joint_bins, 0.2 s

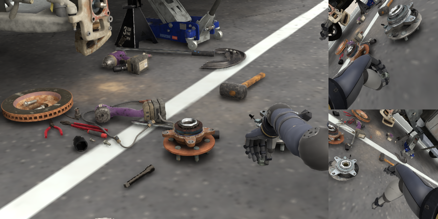R joints 99 55 -93 105 -114 70 -125, 592 -241 364, 0 0 -100, 100 0 0, 96, tips 15 -12 123, 21 106 124, 4 106 125, -13 107 122, -28 104 102. L joints 45 43 -67 90 43 -46 26, 579 188 78, 0 0 -100, -91 41 0, 17, tips 15 -30 124, 21 -60 125, 4 -63 126, -12 -56 122, -27 -58 109. Torso joints 11. Camera -196 1280 853, 68 -60 -41, -68 -73 -5

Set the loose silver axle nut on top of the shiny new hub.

128 128 128 128 128 128 128 255 128 128 128 128 128 128 128 128 128 128 128 128 128 128 128 134 122 128 128 130 121 127 4 128 128 128 128 128 128 128 128 128 128 128 128 128 128 128 128
